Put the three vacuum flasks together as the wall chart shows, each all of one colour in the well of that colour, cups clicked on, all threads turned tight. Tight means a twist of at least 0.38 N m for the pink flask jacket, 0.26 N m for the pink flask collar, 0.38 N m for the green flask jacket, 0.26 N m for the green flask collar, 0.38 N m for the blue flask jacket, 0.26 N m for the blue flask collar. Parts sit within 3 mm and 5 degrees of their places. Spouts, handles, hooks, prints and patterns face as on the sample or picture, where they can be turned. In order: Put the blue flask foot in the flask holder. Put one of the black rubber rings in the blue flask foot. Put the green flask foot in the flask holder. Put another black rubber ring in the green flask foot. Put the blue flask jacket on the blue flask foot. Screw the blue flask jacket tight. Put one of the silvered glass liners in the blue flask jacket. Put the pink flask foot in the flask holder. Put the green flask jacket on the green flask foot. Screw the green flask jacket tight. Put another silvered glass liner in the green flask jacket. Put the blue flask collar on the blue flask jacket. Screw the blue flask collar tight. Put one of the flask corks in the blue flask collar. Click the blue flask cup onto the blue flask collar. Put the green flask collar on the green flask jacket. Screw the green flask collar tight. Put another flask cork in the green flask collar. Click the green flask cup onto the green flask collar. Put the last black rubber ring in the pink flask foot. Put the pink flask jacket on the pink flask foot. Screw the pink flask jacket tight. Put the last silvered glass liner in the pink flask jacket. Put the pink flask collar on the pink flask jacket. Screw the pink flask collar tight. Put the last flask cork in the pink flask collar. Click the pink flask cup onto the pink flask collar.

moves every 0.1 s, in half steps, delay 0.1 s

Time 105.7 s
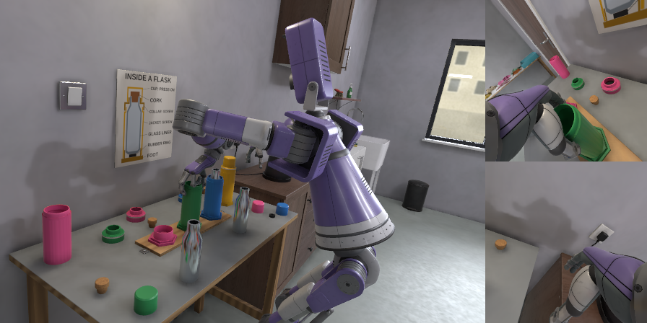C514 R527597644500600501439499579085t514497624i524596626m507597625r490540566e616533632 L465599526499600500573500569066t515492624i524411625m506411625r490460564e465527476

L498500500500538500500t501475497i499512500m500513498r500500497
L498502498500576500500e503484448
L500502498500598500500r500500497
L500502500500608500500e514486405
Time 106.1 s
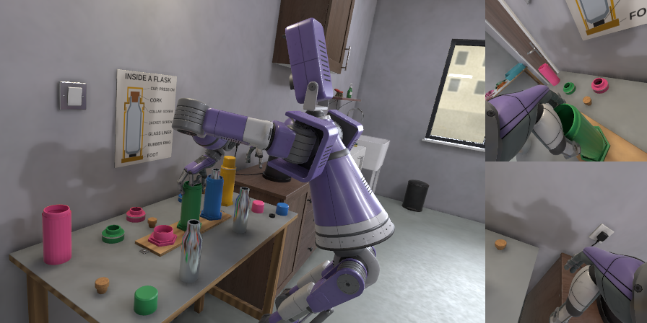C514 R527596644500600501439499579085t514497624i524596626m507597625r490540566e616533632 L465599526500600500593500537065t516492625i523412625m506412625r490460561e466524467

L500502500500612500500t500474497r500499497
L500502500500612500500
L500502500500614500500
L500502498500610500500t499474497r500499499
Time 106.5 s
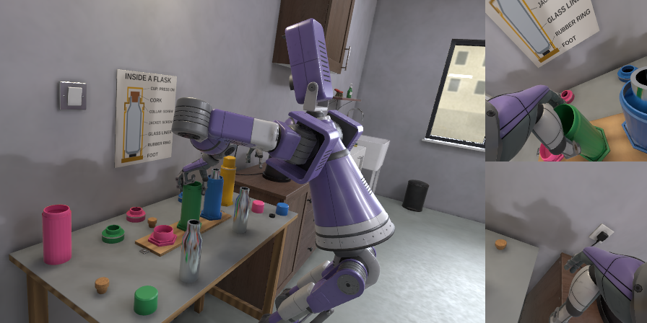C514 R527596644500600501439499579085t514497624i524596626m507597625r490540566e617533632 L465599526500600500590499457065t516492625i523412625m506412625r490459557e473525443

L500502498502598500500
L500502500502582500500
L500502500500576498500r500499499
L498502500500568498500
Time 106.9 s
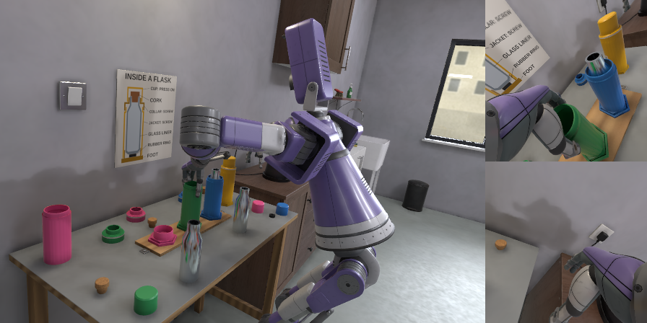C514 R527596644500600501439499579085t514497624i524596626m507597625r490540566e617533632 L465599526500600499542500409065t515492625i524412625m506412625r490458557e478525433

L498502500502562500500e498506504
L498502500500562500500e492522503
L498502500500566500500e491536511
L500502502500578500500e484546520
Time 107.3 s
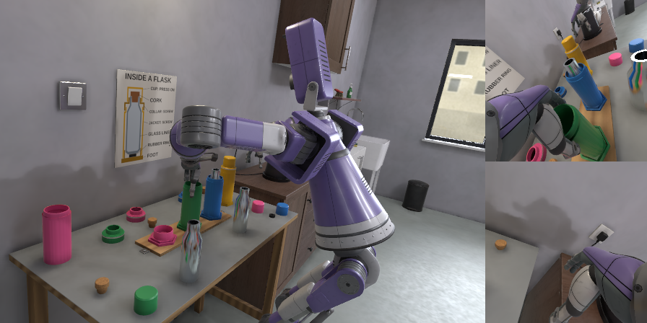C514 R527597644500600501439499579085t514497624i524596626m507597625r490540566e616533632 L465599526500600500497500400065t515492625i524412625m506412625r490457556e477529434

L500502500500586500500
L500502500500590500500
L500502502500590500500t500478498i499510500m501511499
L502500502500564500500t500491500i500504500m500505500
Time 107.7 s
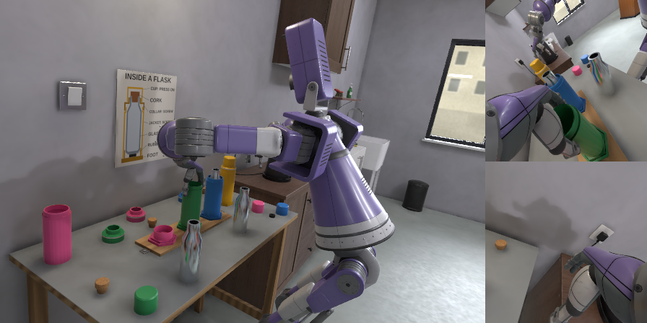C514 R527597644500600501439499579085t514497624i524596626m507597625r490540566e616533632 L465599526500600500438500421065t515492625i524412625m506412625r490457556e471534444

Lt500501500i500499500m500499500
L500500500500506500500
Lt499501500i500498500m500498500
L500500500t499501500i500497500m500497500
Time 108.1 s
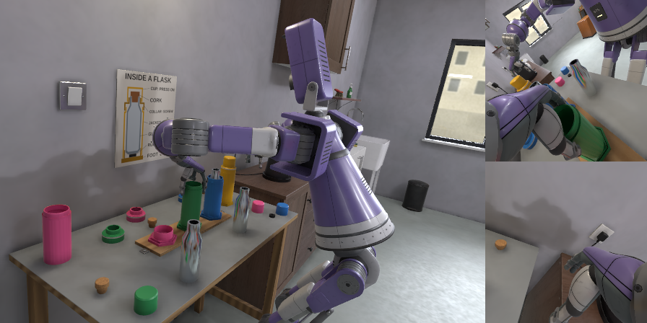C514 R527596644500600501439499579085t514497624i524596626m507597625r490540566e616533632 L465599526500600500423500436069t516495625i524411625m506411625r490457556e470535447

Lt499504500i500495500m500495500
Lt499506500m500496500r500502505
L500500500500494502500t500505500i500498500r500501505
L500500500500466500500t500502500r500501505
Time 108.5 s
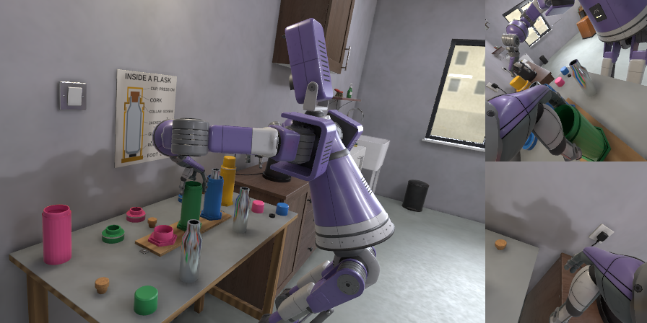C514 R527597644500600501439499579085t514497624i524596626m507597625r490540566e616533632 L465599526500600500424500435079t515500625i524406625m506406625r490458558e470535447

L500500498500434500500r500501505
L500500498500418500500r500501505
L500500498500414500500r500501504
L500500500500416500500e527488455
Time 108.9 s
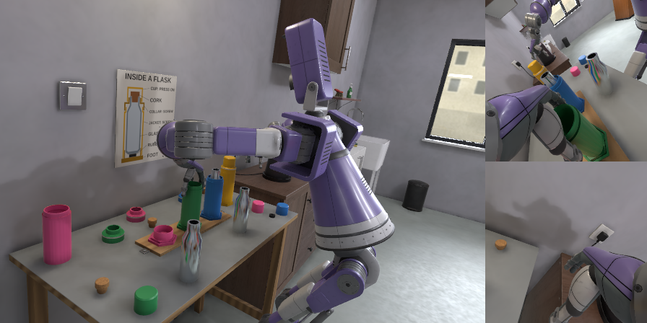C514 R527596644500600501439499579085t514497624i524596626m507597625r490540566e616533632 L465600526500600500464499407080t515501625i524406625m506406625r490460565e476534435

L502500500502422500500
L502500500502426500500
L500500500500424498500e510516485
L498500502500422498500
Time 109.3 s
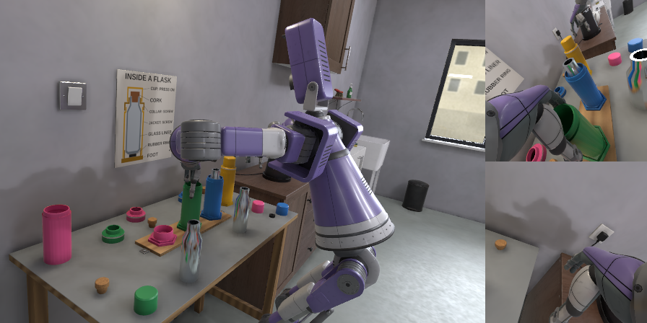C514 R527596644500600501439499579085t514497624i524596626m507597625r490540566e616533632 L465600526500600500520500402080t515501625i524406625m506406625r490460566e479534430

L498500500500416500500
L498498502500408502500
L498500502500398502500e461508564
L498500502502394500500
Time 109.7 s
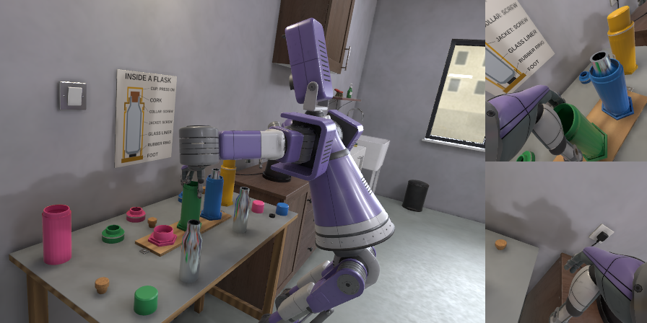C514 R527596644500600501439499579085t514497624i524596626m507597625r490540566e616533632 L465599526500600500575500434080t515501625i524406625m506406625r490460566e475537437

L498500502500390500500e453508608
L500502500498390500500
L500500500498388500500e468502619
L502500500498396500500e479474610
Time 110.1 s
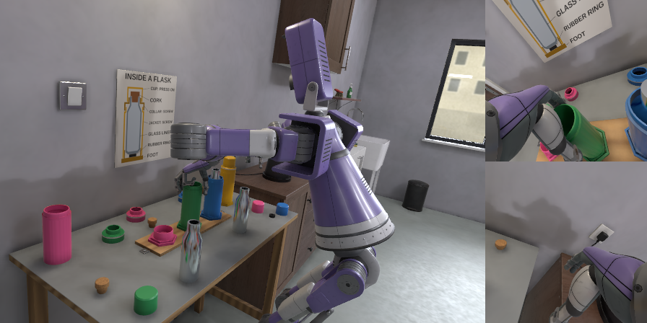C514 R527597644500600501439499579085t514497624i524596626m507597625r490540566e616533632 L465600526501600502599499510080t515501625i524406625m506406625r490460566e466539460

L500500500496408500500i500501500m501501500e488452597
L500500500496430500500t500496500i500504500m501505500e495454570
R500500500 L500500500498458500500i500504500e500468540
L498498500500478500500t500496500i500505500m500505500
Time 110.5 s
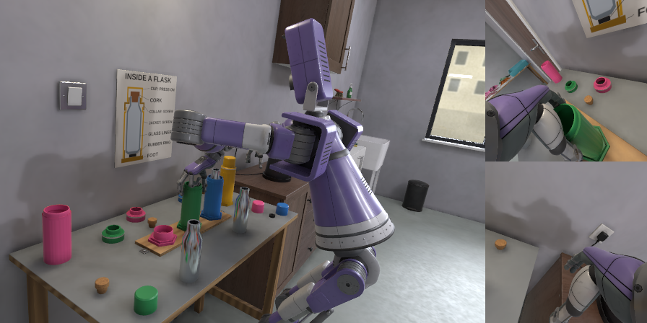C514 R527597644500600501439499579085t514497624i524596626m507597625r490540566e616533632 L465600526500600501577500564075t515499625i524408625m507409625r490460566e465531474

L498498500500492500500t500496500i500504500m500504500
Lt500499500i500499500m499500500
Lt500493500i500502500m500503500r500500499
Lt501483500i499508500m500508499r500500497
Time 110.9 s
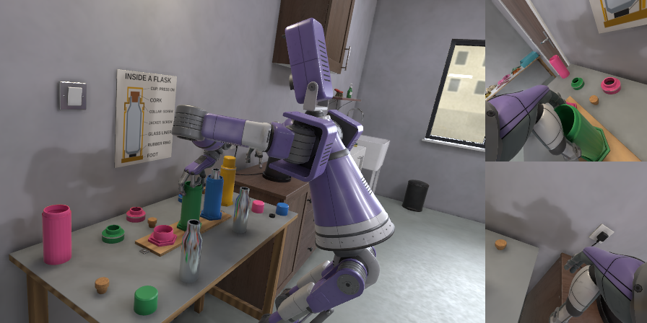C514 R527596644500600501439499579085t514497624i524596626m507597625r490540566e616533632 L465599526500600501572500569069t515495625i524411625m506411625r490460566e465530475

Lt501474498i499513500m500513498
L500500500500528500500r500500497e503468492
L500502500500566500500t501474497i499514499m500514498r500500497e505456470
L500502498498594500500
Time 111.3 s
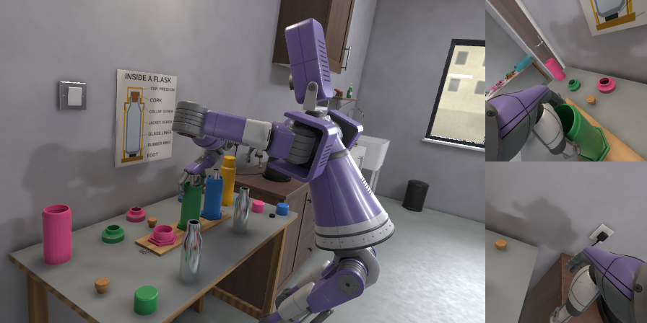C514 R527597644500600501439499579085t514497624i524596626m507597625r490540566e616533632 L465600526500600501586500551065t515493625i524413625m506413625r490460562e466525473

L500500498498606500500t501474497m500514498r500500497
L500500500500608500500r500500497
L500502500500612500500
L500502498500612500500r500499498
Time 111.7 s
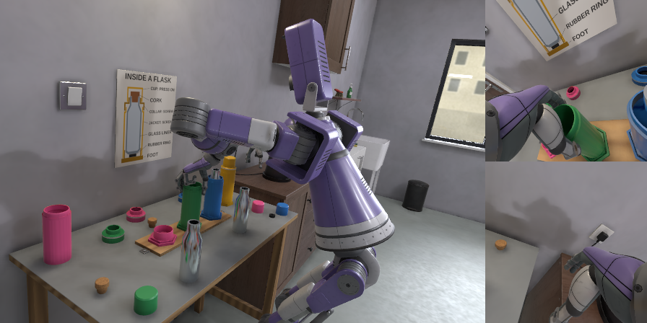C514 R527596644500600501439499579085t514497624i524596626m507597625r490540566e617533632 L465600526500600500596500472065t516493625i524413625m506413625r490460558e470525451

L500502498502610500500
L500502498502600500500
Re502500500 L500502498500586500500t500474497r500499499e527492455
L500502500500578498500
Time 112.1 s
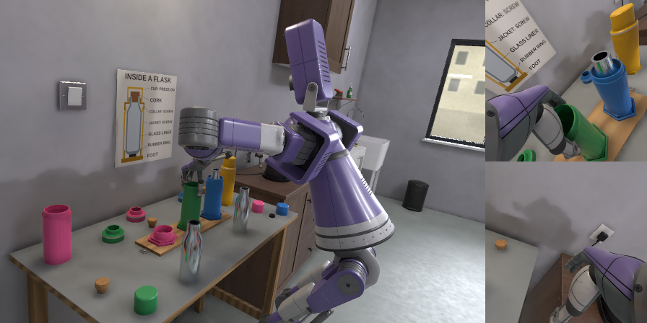C514 R527596644500600501439499579085t514497624i524596626m507597625r490540566e617533632 L465600526499600499552500415065t516493625i524413625m506413625r490459557e477526434

L500502500500570498500
L498502500500564500500t499474497r499499499e500498498
L498502500500562500500e494520501
L498502500500564500500e493532505
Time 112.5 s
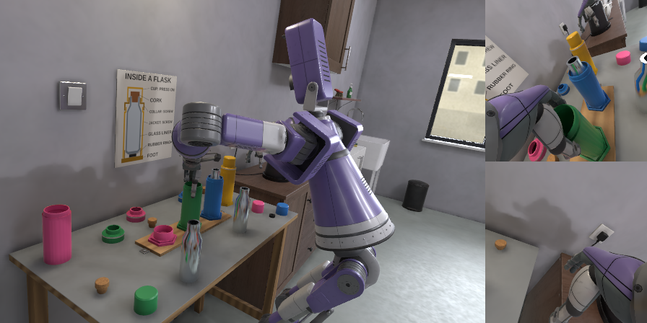C514 R527596644500600501439499579085t514497624i524596626m507597625r490540566e617533632 L465600526500600500506500400065t515493625i524413625m506413625r489457556e478526434

Re500498500 L498502500500574500500e486542515
L500500500500578500500
L500500500502556498500
L500500500502524500500
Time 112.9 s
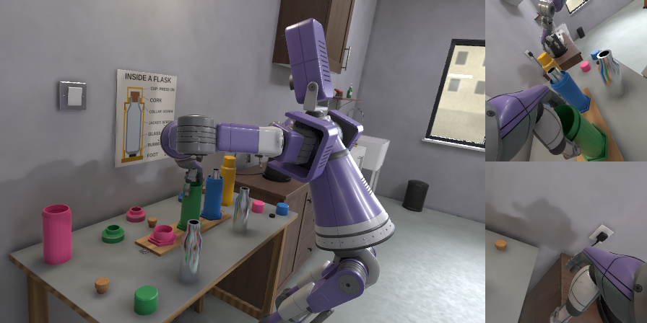C514 R527597644500600501439499579085t514497624i524596626m507597625r490540566e616533632 L465600526500600500458501409065t516493625i524413625m506413625r489457556e474532438

L502500500
hold
L500500500500504500500
L500500500500524500500
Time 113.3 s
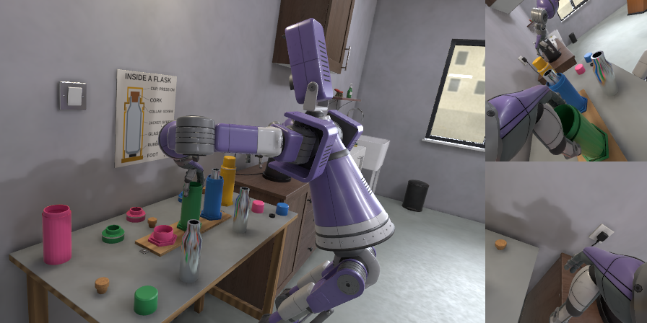C514 R527596644500600501439499579085t514497624i524596626m507597625r490540566e616533632 L465600526500600500456500410065t516493625i524413625m505413625r489457556e474532438

L500502500500546500500t497474497m501513498
L500502500500558500500
L500502500500560500500
L500500500500540500500t493473496e487496533
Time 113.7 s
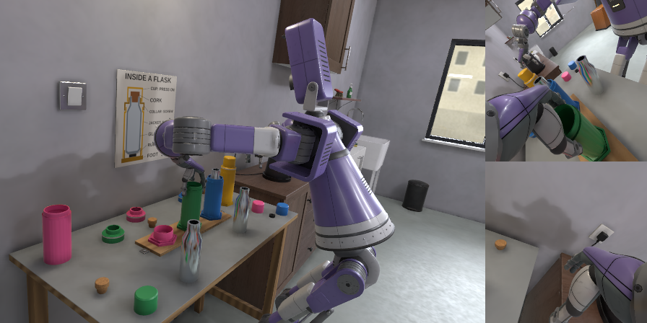C514 R527596644500600501439499579085t514497624i524596626m507597625r490540566e616533632 L465600526499600501426500433065t520493625i522413625m505414625r489457556e470534446

L502500498500516500500t490473496
Lt488473496m502512498
hold
L500500500500506498500t488474496i501513500
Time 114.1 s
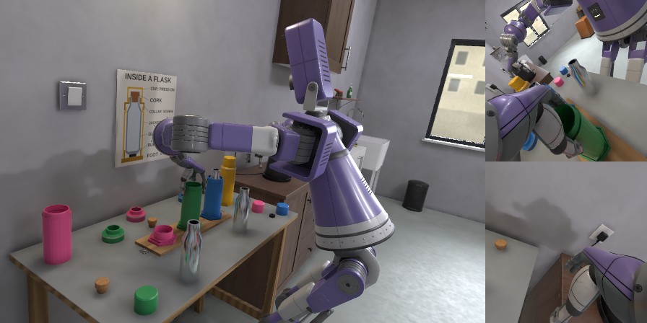C514 R527596644500600501439499579085t514497624i524596626m507597625r490540566e616533632 L465600526499600501423500437065t519493625i522413625m505414625r489457556e470533448

L500500500500514500500
L500502500500520500500t487474496
L500502500500518500500
hold
